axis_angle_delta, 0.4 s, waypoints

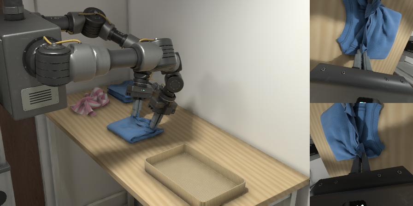R 542 -58 45, -33 20 -92, 94 1 -34, 5. L 540 76 45, -33 -21 -92, -94 -1 34, 4. Base. Camera -359 -1406 867, 51 76 -41, 83 -56 0

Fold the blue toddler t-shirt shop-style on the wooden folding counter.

right position: 0.2 0.0 -0.1; rotation: 0.02 1.00 0.00 0.5; gripper: 0.0
left position: 0.2 -0.4 0.0; gripper: 0.0
base: 0.0 0.0 0.0
